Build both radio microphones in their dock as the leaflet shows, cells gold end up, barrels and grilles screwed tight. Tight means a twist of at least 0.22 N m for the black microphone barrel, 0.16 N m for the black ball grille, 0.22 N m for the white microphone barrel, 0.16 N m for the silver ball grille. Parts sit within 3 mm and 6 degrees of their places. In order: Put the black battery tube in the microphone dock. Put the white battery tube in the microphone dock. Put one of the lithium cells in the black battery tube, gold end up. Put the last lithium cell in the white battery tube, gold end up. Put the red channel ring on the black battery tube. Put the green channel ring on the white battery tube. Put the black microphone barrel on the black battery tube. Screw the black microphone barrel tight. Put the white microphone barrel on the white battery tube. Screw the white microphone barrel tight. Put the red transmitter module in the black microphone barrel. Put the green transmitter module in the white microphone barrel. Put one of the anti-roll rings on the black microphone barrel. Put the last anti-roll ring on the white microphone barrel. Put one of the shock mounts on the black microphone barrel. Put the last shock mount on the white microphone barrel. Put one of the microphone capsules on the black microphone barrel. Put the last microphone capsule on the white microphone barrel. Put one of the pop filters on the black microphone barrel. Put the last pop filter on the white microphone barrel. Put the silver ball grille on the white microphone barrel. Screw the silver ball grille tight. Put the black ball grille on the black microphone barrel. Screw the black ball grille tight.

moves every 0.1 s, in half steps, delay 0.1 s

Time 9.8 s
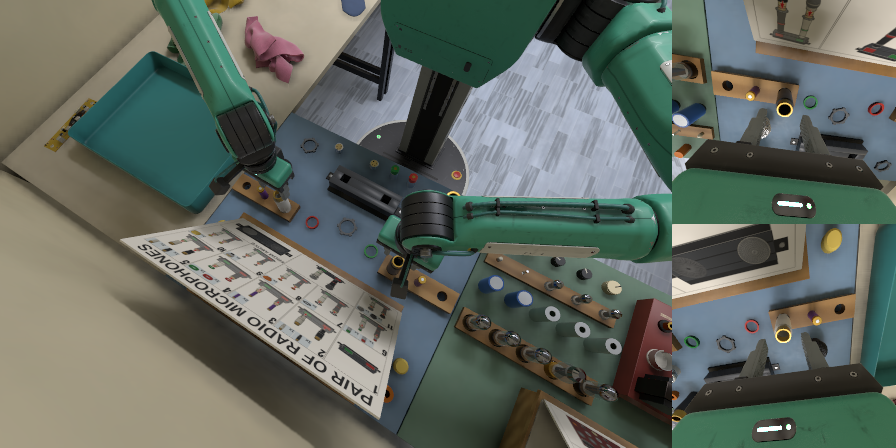C571 R460661323500600500416500554050e423581405 L528661283500600500416500554050e620594279

L501500503
L501510503
L502524501e494506500
L500540500
L498548499
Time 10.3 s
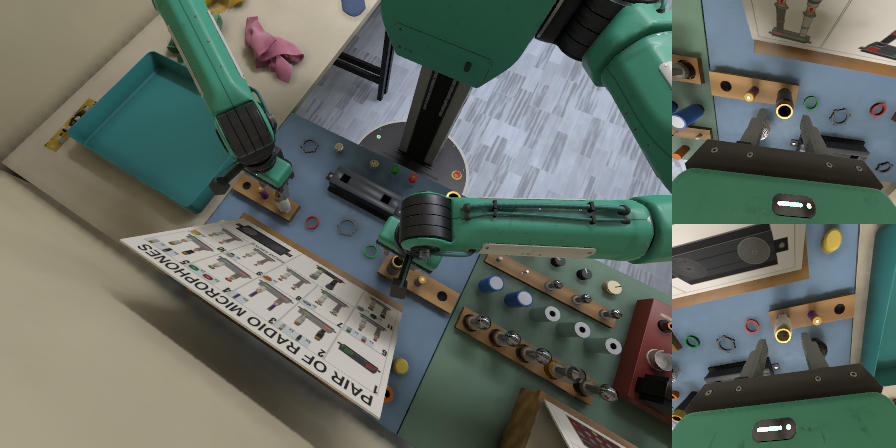C571 R460661323500600500416500554050e423581405 L528665282500600500416500554050e620596279

L499552502
L502548501
L501536503
L499522502
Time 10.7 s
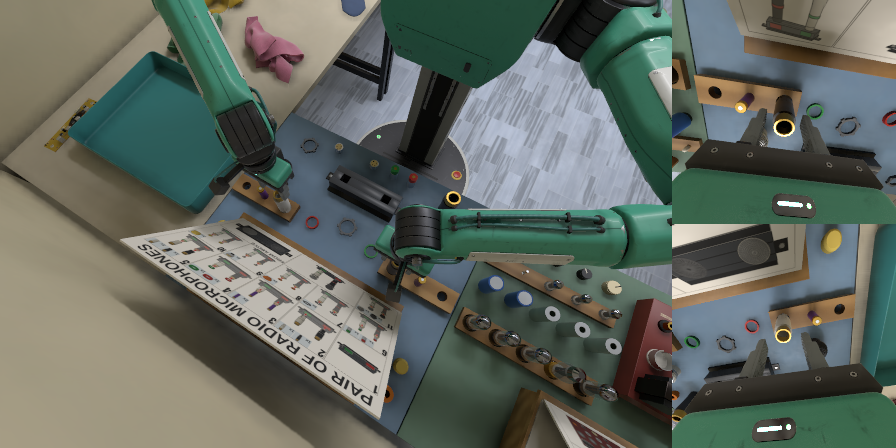C571 R460661323500600500416500554050e423581405 L527676282500600500416500554050e619601278

L499512502
L502506501
hold
hold
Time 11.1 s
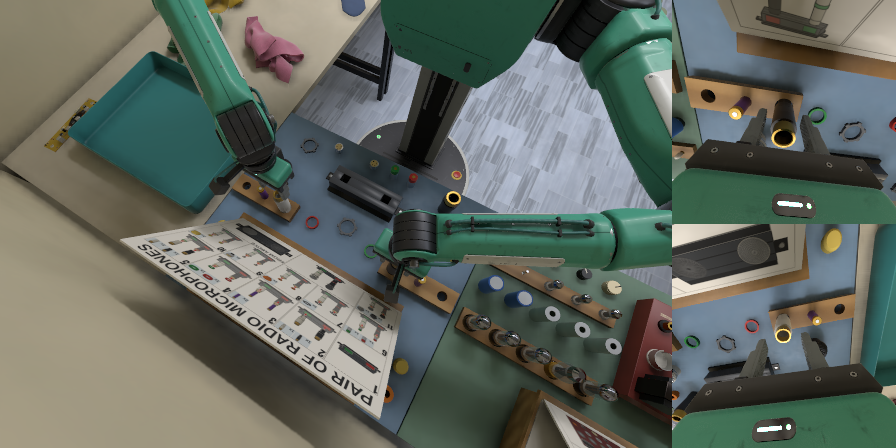C571 R460661323500600500416500554050e423581405 L527678282500600500416500554050e618602278

L501498503500500500460
L501498503500500500460
L499498502500500500460
L499498502500500500490
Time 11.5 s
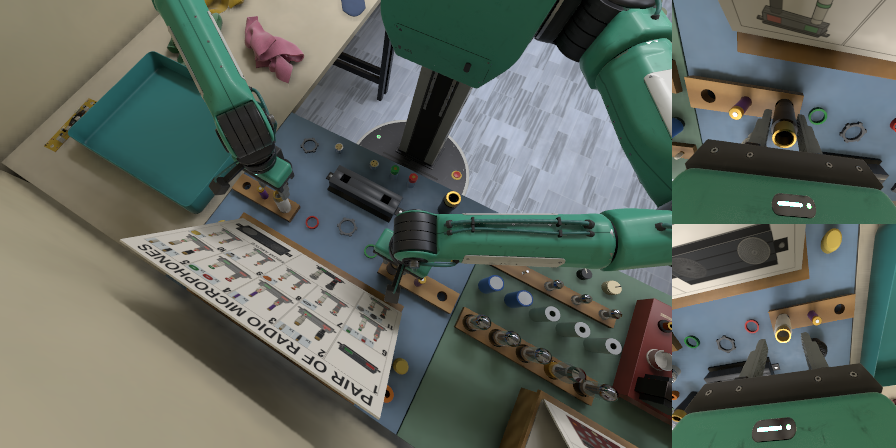C571 R460661323500600500416500554050e423581405 L527678282500600500416500554031e618602278

L501498503500500500490
L502498501500500500490
L502498501
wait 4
L501482503
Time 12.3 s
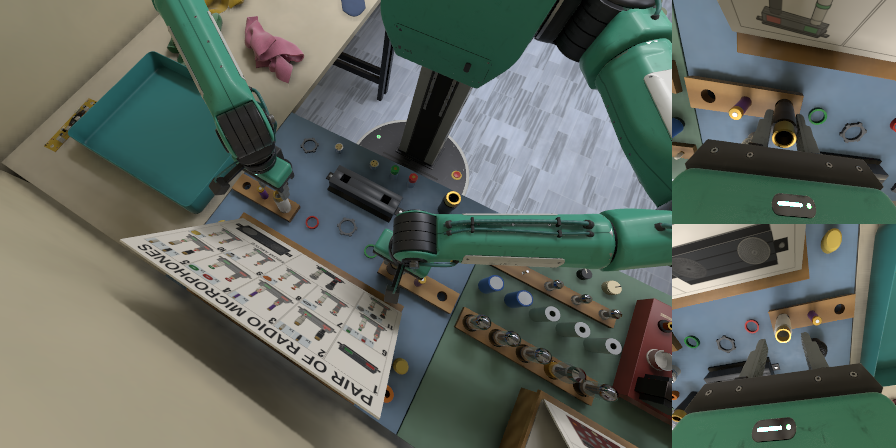C571 R460661323500600500416500554050e423581405 L527678282500600500416500554031e618602278

L500466504
L499456513e497476501
L499454528e493476501
L496458557e488478502
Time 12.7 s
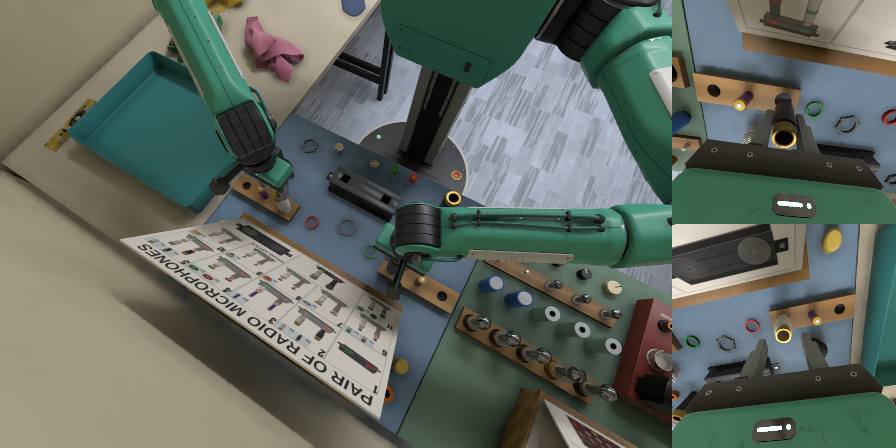C571 R460661323500600500416500554050e423581405 L527669286500600500416500554031e619598279

L492470586e478486501
L491478598e469486502
L491482603
L491486603
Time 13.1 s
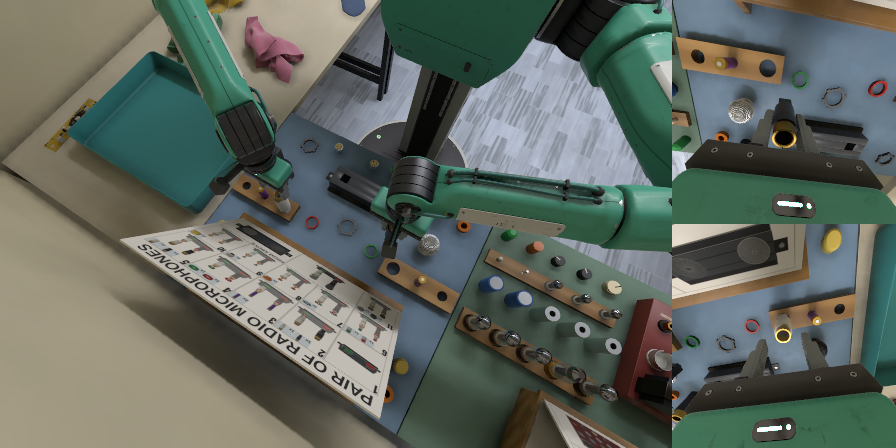C571 R460661323500600500416500554050e423581405 L525665305500600500416500554031e613594279

L491490598
L493496579
L495502559
L499506534
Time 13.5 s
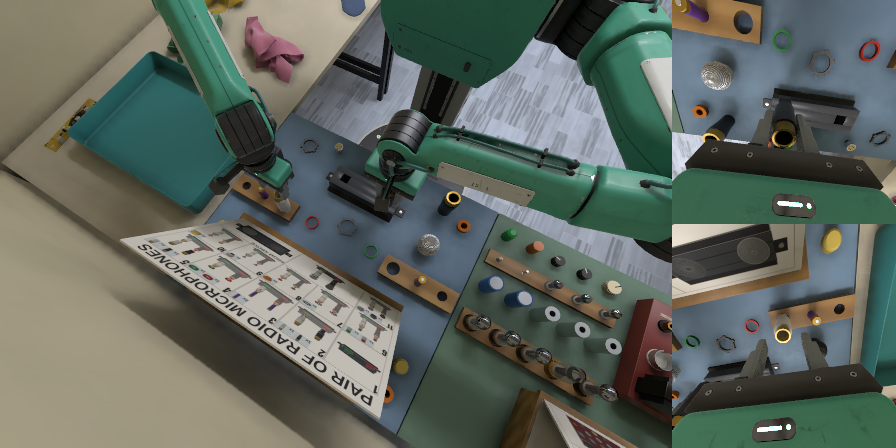C571 R460661323500600500416500554050e423581405 L523665322500600500416501554031e605594280

L501506518
L501504507e496498500
L503502503
hold
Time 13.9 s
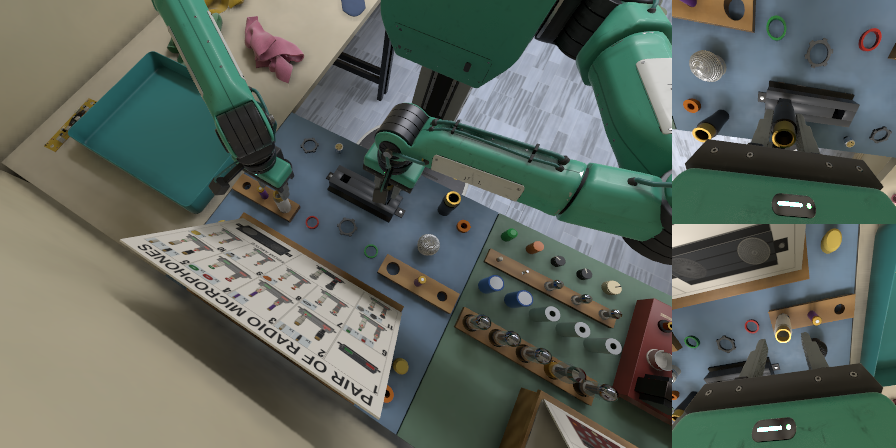C571 R460661323500600500416500554050e423581405 L523666324500600500416500554031e603593280

hold
hold
R504510502 L505502509
R503524503 L509508515
R503542503 L510510513
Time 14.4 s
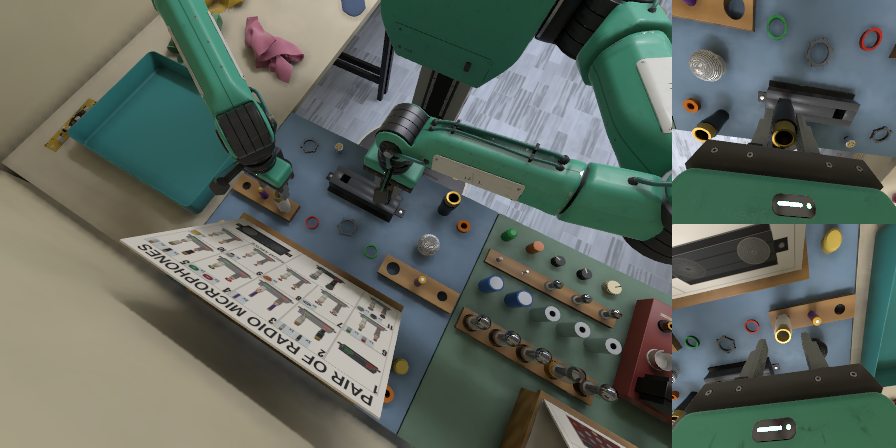C571 R461662323500600500416500554050e423583405 L524666325500600500416500554031e603594280

R504552502 L509510510
R504554502e503524484 L505508504
R504548502 L504506502
R501534503 L502506501
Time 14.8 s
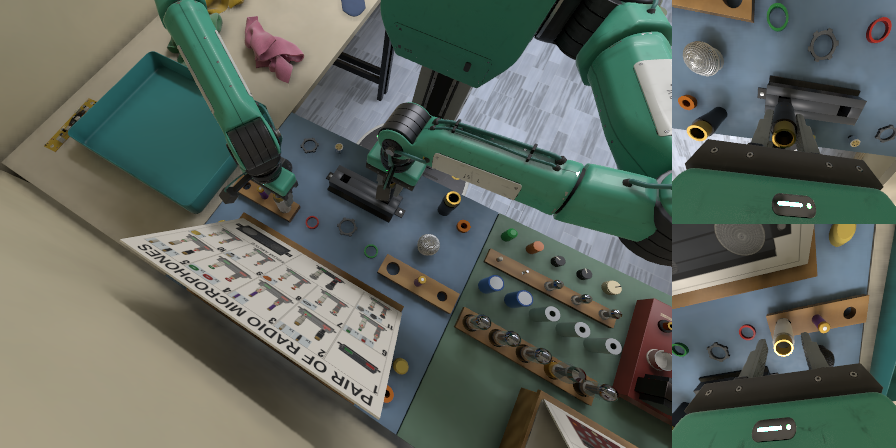C571 R461673323500600500416500554050e423588402 L525669326500600500416500554031e603595280

R501520503 L501508503
R501510503 L501510503
R502506501500500500460 L502514501
R502502501500500500460 L502510501
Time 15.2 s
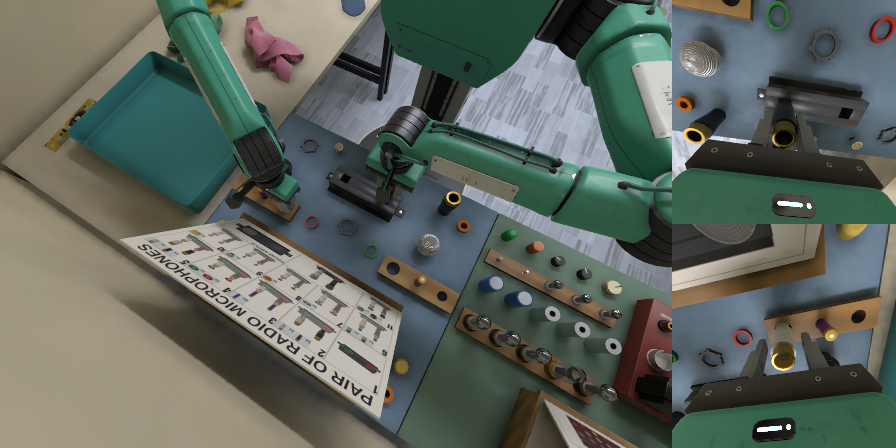C571 R461678323500600500416500554050e423589402 L525671326500600500416500554031e603597280

R502500501500500500460 L502504501
R501498503500500500468 L501500503
L501500503
hold
